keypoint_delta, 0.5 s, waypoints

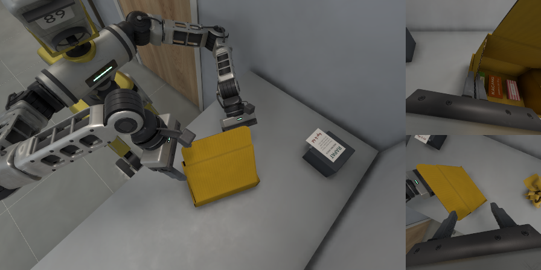R -64 487 175, 37 93 -8, -11 -5 -99, 77. L 123 670 278, 27 55 -79, -94 -1 -33, 1. Base. Camera 785, -3 90 44, 100 4 0

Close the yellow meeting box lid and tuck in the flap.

R574522492437501551509516531 L500500500504501501496501498 B500500500
